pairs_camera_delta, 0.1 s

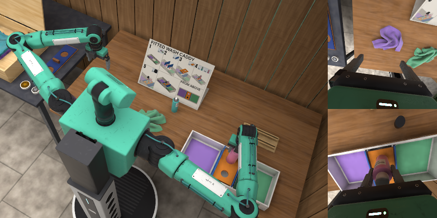R 366 223 1569, -7 55 83, 88 42 -21, 49. L -356 -253 1678, -7 55 83, 88 42 -21, 110. Base. Camera 1562, 6 -55 -84

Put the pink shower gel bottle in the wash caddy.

R: position x=-1 y=+1 z=+1 rotation rx=+0.0 ry=+0.0 rz=+0.1 grip=-10 | L: position x=+0 y=+0 z=+0 | base forward=+0 left=+0 turn_left=+0.0
